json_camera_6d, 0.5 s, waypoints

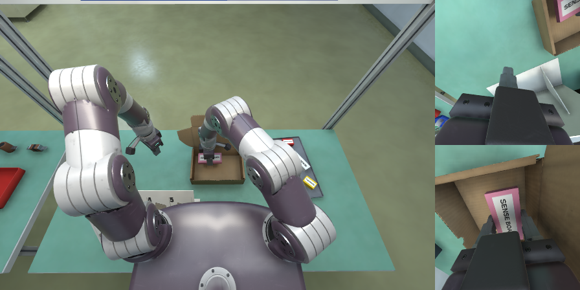R -38 67 910, 1 53 85, -2 -85 53, 54. L -269 29 781, -1 55 84, 77 53 -34, 0. Base. Head 0 58. Camera 881, 0 -53 -85
{"right": {"position": [-0.038, 0.067, 0.910], "rotation": [-1.000, 0.023, -0.001, -0.020, -0.847, 0.531], "gripper": 0.054}, "left": {"position": [-0.269, 0.029, 0.781], "rotation": [0.635, -0.644, 0.427, 0.773, 0.534, -0.343], "gripper": 0.000}, "base": [0.000, 0.000, 0.000], "head": [0.001, 1.013]}

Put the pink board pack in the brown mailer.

{"right": {"position": [-0.039, 0.094, 0.953], "rotation": [-1.000, 0.009, -0.004, -0.009, -0.852, 0.524], "gripper": 0.053}, "left": {"position": [-0.269, 0.029, 0.781], "rotation": [0.635, -0.644, 0.427, 0.773, 0.533, -0.344], "gripper": 0.000}, "base": [0.000, 0.000, 0.000], "head": [0.001, 1.011]}
